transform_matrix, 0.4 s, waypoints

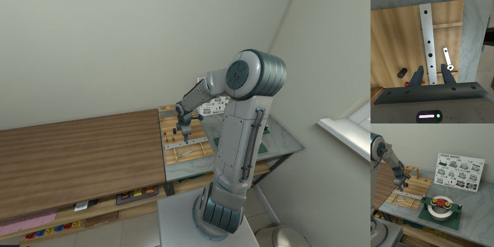R 455 19 105, 0 0 -100, -100 1 0, 45. Base. Head -14 46. Camera 2 131 697, 68 -17 -72, -25 -97 0
matrix: -0.011 -1.000 -0.002 0.455 -1.000 0.011 0.000 0.019 0.001 0.002 -1.000 0.105; gripper: 0.045
base: 0.000 0.000 0.000
head: -0.248 0.799

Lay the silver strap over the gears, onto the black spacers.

matrix: -0.011 -1.000 0.001 0.459 -1.000 0.011 0.002 0.038 -0.002 -0.001 -1.000 0.059
